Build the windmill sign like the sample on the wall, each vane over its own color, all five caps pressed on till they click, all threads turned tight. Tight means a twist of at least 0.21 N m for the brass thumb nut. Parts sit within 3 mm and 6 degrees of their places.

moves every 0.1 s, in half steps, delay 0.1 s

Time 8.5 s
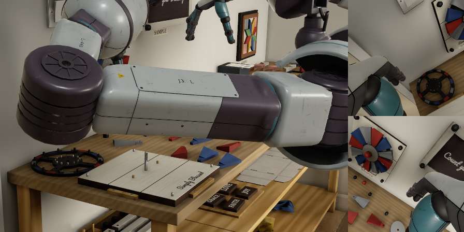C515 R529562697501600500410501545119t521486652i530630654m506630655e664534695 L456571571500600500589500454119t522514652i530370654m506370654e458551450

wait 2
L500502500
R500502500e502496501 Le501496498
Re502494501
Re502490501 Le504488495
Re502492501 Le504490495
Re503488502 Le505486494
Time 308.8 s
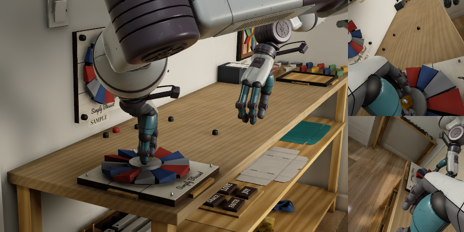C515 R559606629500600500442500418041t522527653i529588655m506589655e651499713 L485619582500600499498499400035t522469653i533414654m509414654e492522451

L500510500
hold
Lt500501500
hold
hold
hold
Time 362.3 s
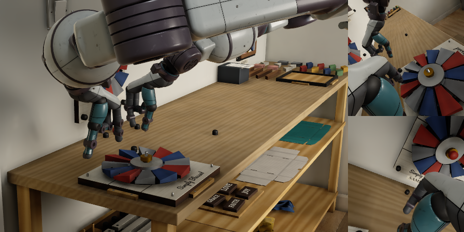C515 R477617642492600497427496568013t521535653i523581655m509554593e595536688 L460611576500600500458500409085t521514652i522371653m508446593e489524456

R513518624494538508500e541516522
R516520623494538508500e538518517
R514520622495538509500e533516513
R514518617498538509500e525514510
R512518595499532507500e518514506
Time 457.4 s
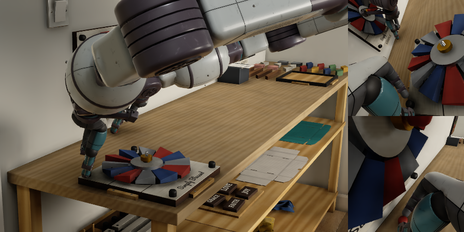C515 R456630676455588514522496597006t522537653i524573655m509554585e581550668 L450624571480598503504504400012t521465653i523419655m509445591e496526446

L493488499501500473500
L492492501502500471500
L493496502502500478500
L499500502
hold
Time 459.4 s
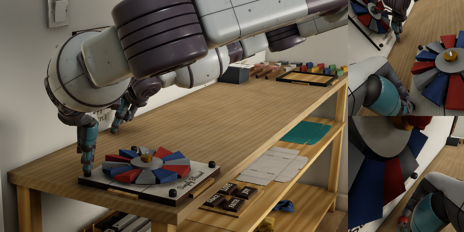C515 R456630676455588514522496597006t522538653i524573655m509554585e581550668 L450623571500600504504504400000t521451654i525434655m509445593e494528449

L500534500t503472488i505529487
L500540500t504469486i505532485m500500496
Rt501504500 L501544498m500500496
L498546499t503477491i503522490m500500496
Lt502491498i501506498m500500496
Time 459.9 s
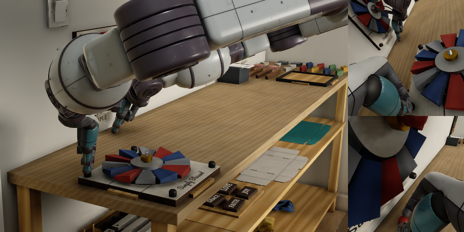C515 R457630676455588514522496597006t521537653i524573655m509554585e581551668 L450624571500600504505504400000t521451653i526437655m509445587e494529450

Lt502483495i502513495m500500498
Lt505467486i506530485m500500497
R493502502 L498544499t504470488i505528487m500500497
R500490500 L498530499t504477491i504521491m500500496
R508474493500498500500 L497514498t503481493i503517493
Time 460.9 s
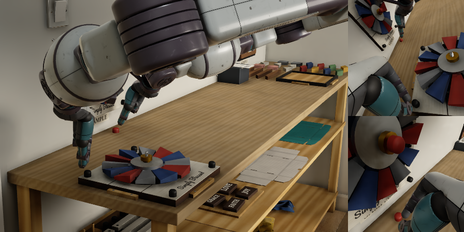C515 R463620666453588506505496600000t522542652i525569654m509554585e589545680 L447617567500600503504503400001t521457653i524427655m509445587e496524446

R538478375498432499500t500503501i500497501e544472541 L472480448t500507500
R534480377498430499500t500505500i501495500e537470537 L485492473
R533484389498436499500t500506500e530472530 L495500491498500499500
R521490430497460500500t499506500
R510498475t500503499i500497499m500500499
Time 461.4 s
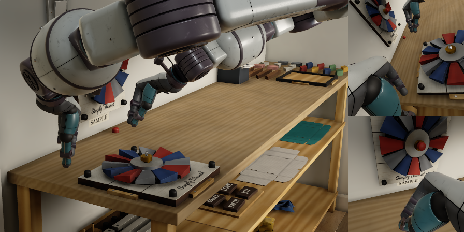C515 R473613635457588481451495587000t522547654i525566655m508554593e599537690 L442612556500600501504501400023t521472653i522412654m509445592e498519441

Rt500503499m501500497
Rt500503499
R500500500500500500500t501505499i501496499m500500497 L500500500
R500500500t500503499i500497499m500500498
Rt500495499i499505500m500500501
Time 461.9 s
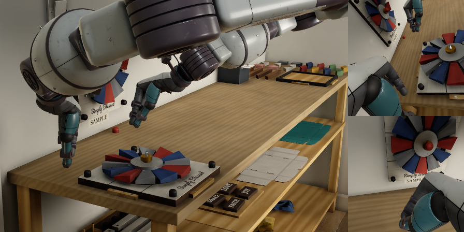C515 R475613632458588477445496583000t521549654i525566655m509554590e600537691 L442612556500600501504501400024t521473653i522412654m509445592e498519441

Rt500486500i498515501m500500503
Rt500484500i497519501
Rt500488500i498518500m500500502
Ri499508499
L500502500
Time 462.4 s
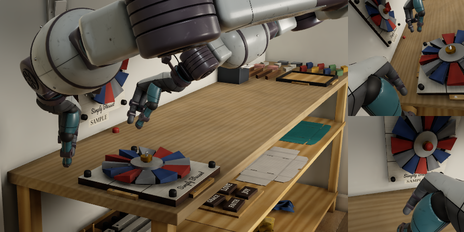C515 R475613632458588477445495583014t521533653i523582656m509554592e600537691 L442611556500600501504501400024t521473653i522412654m509445592e498519441

Ri500500499
hold
hold
R503494502
R509480505
R514470518500506500500
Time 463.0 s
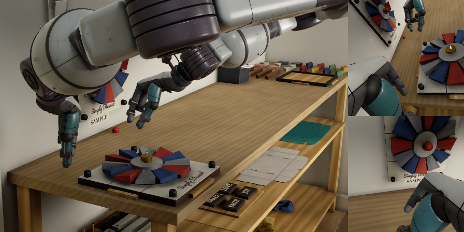C515 R475612632458588477445495583017t521532653i523584655m509554593e600537691 L442612556500600501504501400024t521473653i522412654m509445592e498519441

R513472538500516500500e511484511
R504490561500530500500e502496504
R484520579498544499500e485518486
R472548592498554499500e470538470
R464556599498560499500e461542459
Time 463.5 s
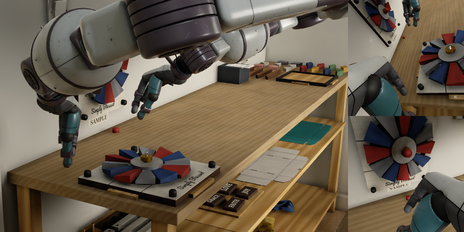C515 R475610646454588487466496594017t521532653i523584655m509554593e601536692 L442612556500600500504500400024t521473653i522412654m509445592e498519441

R467556598501560498500e454544452
R468554594501558498500e450542446
R471548584500552500500e452536445
R476538567500542500500e458528453
R485528542503528500500e468520466
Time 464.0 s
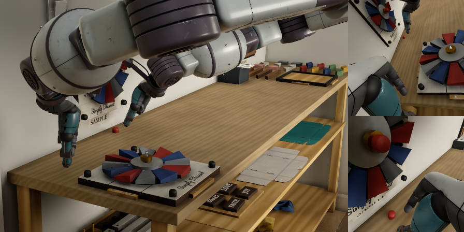C515 R466623670454588508514498599017t521532653i523584655m509554593e591546681 L442612556500600501504501400024t521473653i522412654m509445592e498519441

R494514521503514500500e483510482
hold
R500498500
hold
hold
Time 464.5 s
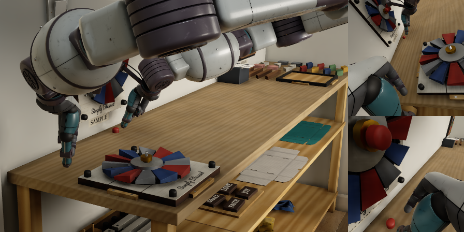C515 R465625674455588513522497597017t521532653i523584655m509554593e587548676 L442612556500600501504501400024t521473653i522412654m509445592e498519441

hold
R497502500
hold
hold
hold
R486504502
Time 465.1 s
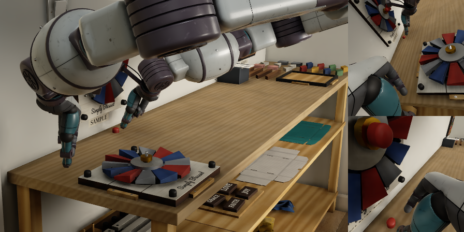C515 R465625674455588514522496597017t521532653i523584655m509554593e587548676 L442612556500600501504501400024t521473653i522412654m509445592e498519441

R474510505
R468518506
R474524508
R478524506
R485522506
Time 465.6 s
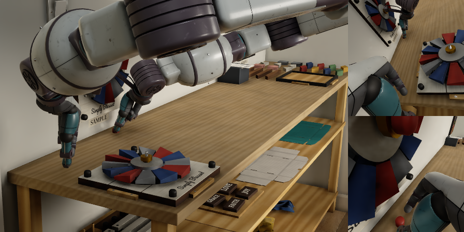C515 R459629675455588513522497597017t521532653i523584655m509554593e583550671 L442612556500600500504500400024t521473653i522412654m509445592e498519441

R493514502
hold
hold
R499508502t499500501i500498500
Rt499503500i501495500
Rt499503500i501495500
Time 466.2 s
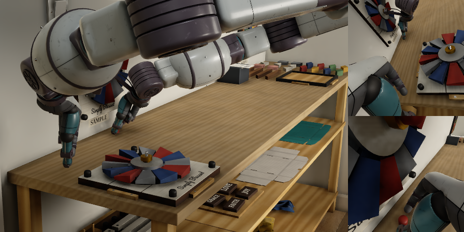C515 R457630676455588513522497597016t522533653i523584655m509554593e582551669 L442612556500600501504501400024t521473653i522412654m509445592e498519441

Rt499504500i500494500
Ri500495500
Rt499504500i500495500
Rt499505500i501494500
Rt499505500i501494500
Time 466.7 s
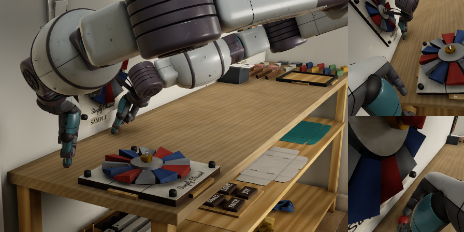C515 R457630675454588513522497598009t522536653i524576655m509554593e582551669 L442612556500600501504501400024t521473653i522412654m509445592e498519441

Rt499503499i500497499m500500499
Rt499504498i500497498m500500497
Rm500499496
Rt499506499i501496499m500500496
Rm500500496
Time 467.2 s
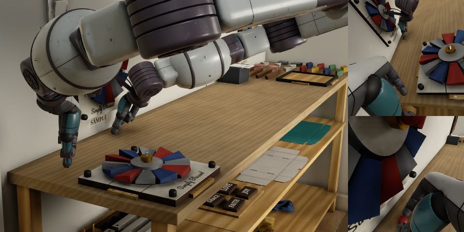C515 R457631675454588513522497597007t523536653i524574655m509554590e582551669 L442612556500600501504501400024t521473653i522412654m509445592e498519441

hold
hold
R500504503t499504499i500497499
R500498503t500501500i500499500e496492499
Rt500499500i500501500m500500501e496492499
R499498502
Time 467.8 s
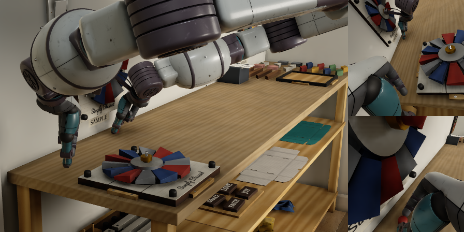C515 R457630676455588513522497597007t523536654i524574655m509554586e582551669 L442612556500600501504501400024t521473653i522412654m509445592e498519441

R496502502t500499500i500501500
R489498504t500499500i500501500
R485500509t500497500i499503500
R485500506t500496500i499506500m500500502
R491502505t499498500i499507500m500500503
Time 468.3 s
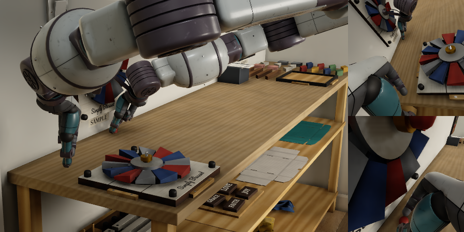C515 R455630677455588514522496597010t522534654i524576655m509554587e580550668 L442612556500600501504501400024t521473653i522412654m509445592e498519441

Rt499505500i500498500m500500505
Rt499508499i500496500
Ri501495500
Rt500506500i501496500
Rt500503499i500497499m500500499
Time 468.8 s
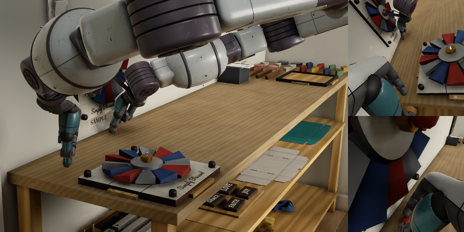C515 R455630677454588515524496597006t521538653i524575655m509554593e580551667 L442611556500600501504501400024t521473653i522412654m509445592e498519441

Rm500500497
Rm500500496
R500500497t501504499i501496499m500500496
R506500495m500500497
R516502489
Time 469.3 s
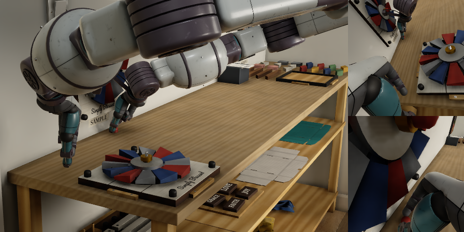C515 R455630677454588515524496597006t521538653i524574655m509554589e580551667 L442611556500600501504501400024t521473653i522412654m509445592e498519441

R524502486m500500498
R531500483498500499500e518498522
R533500483e520496523
R535500481e521500522
R533502483e521502519
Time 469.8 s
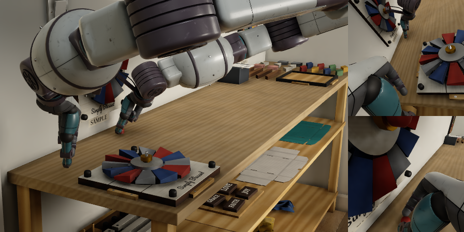C515 R461630673455588513523497597005t522538653i524574655m509554586e584551672 L442612556500600501504501400024t521473653i522412654m509445592e498519441

R531502483
R528500486
R524500488
R517500491t500503500i500498500
R506494495t500501500i500499500
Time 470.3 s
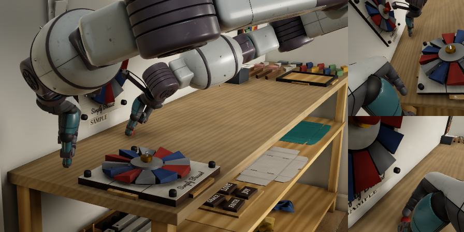C515 R469630670455588513523497597005t522538653i524574655m509554586e589551676 L442612556500600501504501400024t521473653i522412654m509445592e498519441

R501484498t500499500i500500499
R500472500i500501500
R503468500t500496500i499507500m500500503e501480511
R501476498t500493500i499510500m500499504
Rt500493500i499509500m500499504
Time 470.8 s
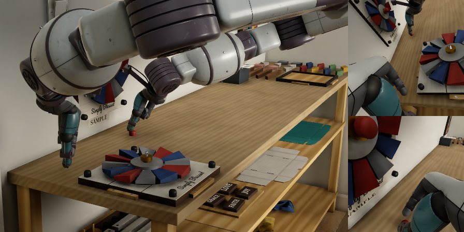C515 R470625669455588513523497597007t521537653i524575655m509554586e590549678 L442612556500600501504501400024t521473653i522412654m509445592e498519441

Rt500496500i499505500m500500503
R500502500t500499500m500501502
Rm500501502
hold
hold
R503500500
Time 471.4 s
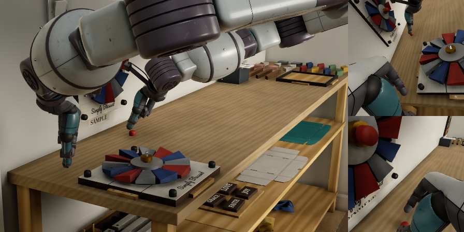C515 R470624669455588513523497597018t521531653i523584655m509554592e590549678 L442612556500600501504501400024t521473653i522412654m509445592e498519441

hold
hold
hold
R502498501497494490500
R503496502496488479500
R505492504494482468500
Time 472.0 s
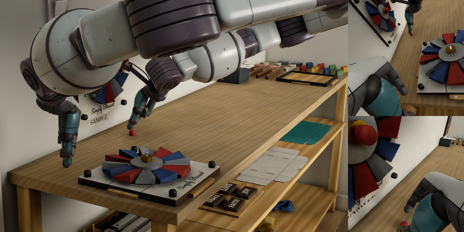C515 R471624669457589512521497598018t521531653i523584655m509554592e590548679 L442612556500600501504501400024t521473653i522412654m509445592e498519441

R508494503493480459500
R508492503494478455500e472460494
R507494501497478455500
R506494499498480463500
R504498498500486474500
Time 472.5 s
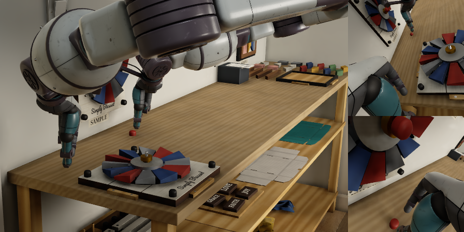C515 R474623670488599504503496600018t521531653i523584655m509554592e585540677 L442612556500600500504500400024t521473653i522412654m509445592e498519441

R503498502501494486500
hold
hold
R500500500
R497502500
R484512501499498502500
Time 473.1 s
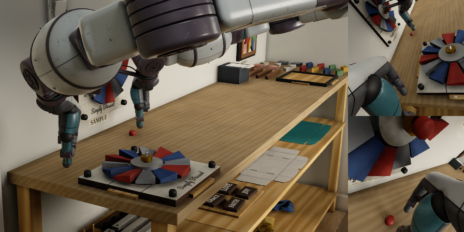C515 R475623669500600504496496600018t521531653i523584655m509554592e582538675 L442612556500600501504501400024t521473653i522412654m509445592e498519441

R470524500
R472536501
R484538501
R496528499
R500510500
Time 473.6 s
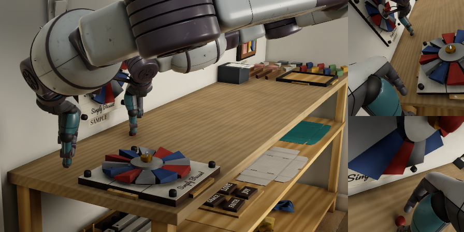C515 R470629669500600503496497600018t521531653i523584655m509554592e578542670 L442612556500600500504500400024t521473653i522412654m509445592e498519441

hold
hold
Rt500503500i500497500
Rt500505500i500496500
Ri500496500
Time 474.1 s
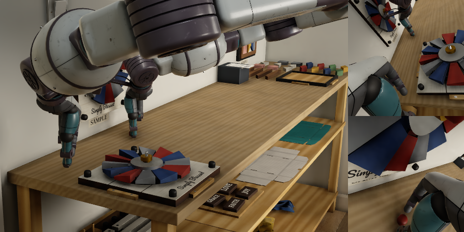C515 R470630669499600503496497600017t521532653i523584655m509554592e578543670 L442612556500600501504501400024t521473653i522412654m509445592e498519441

Rt500504500i500495500
Rt500504500i501495500
Ri501495500
Rt500501500i500498500
Rt500502499i500497499m500500499
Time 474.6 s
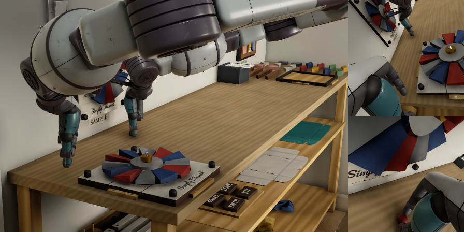C515 R470630670499600503496497600008t521538653i524577655m509554592e578543670 L442612556500600501504501400024t521473653i522412654m509445592e498519441

Rm500500497
Rt500504499i500496499m500500496
Rm500500496
Rm500500497
Rm500500497
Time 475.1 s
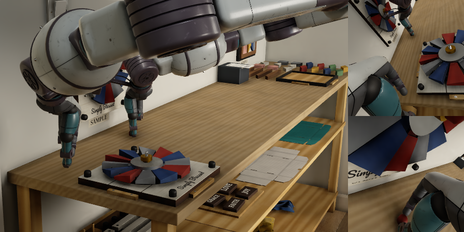C515 R470630669499600503496497600007t521538653i524576655m509554588e578543670 L442612556500600501504501400024t521473653i522412654m509445592e498519441

R500492500e499488504
R500476500
R504458485500494500500
R510450457500484500500
R515450428500474500500e513470525
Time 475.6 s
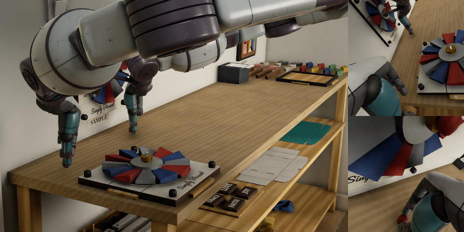C515 R470626669499600503494497600007t521538653i524576655m509554586e579540672 L442612556500600501504501400024t521473653i522412654m509445592e498519441

R519458401500464500500e511472521
R521470385498458499500e508478516
R522476380498456499500e504484511
R522476380498456499500e501484506
R525478380498456499500e497484500
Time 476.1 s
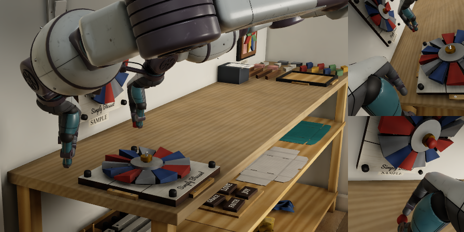C515 R475616644498600503464496593007t521538653i524576655m509554586e581534677 L442612556500600501504501400024t521473653i522412654m509445592e498519441

R525478380498456499500e492484497
R524478377498458499500e488486493
R523478379498458499500e483486489
R523478379497456500500e481486485
R522480383497456500500e481486483
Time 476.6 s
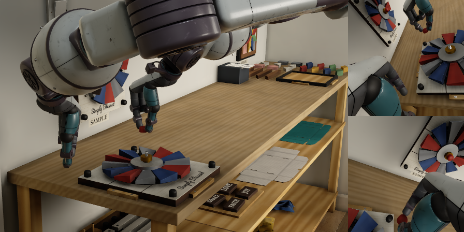C515 R482611614498600502432497573007t521538653i524576655m509554586e579530675 L442612556500600501504501400024t521473653i522412654m509445592e498519441

R522484386498458499500e479490478
R519498403500466500500e479498478
R513520434498476499500e486512482
R507528465498488499500e495516491
R501516488t501504499
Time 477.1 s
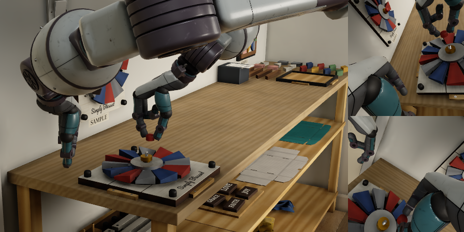C515 R487609588497600502412497548007t521538653i524576655m509554586e574528670 L442612556500600501504500400024t521473653i522412654m509445592e498519441

R500504500499498502500
R499498502
hold
R498500493
R492502484
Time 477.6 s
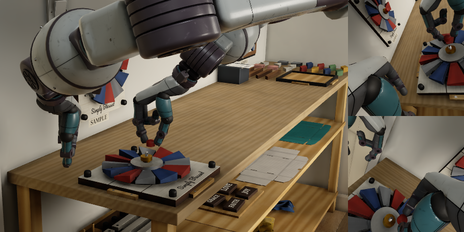C515 R487611587497600501411497546007t521538653i524576655m509554586e574530670 L442612556500600501504501400024t521473653i522412654m509445592e498519441

R487504477
R487506477
R494508485
R498506493
R500506500
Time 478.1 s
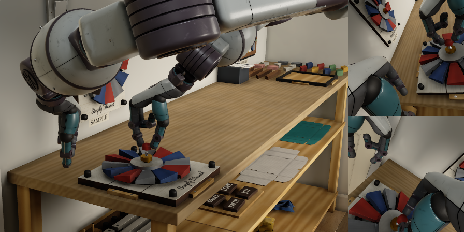C515 R485612582497600501411497546007t522538653i524576655m509554586e571532666 L442612556500600501504501400024t521473653i522412654m509445592e498519441

R500504500
R500506500
R500506500
R500506500e498496499
R500504500
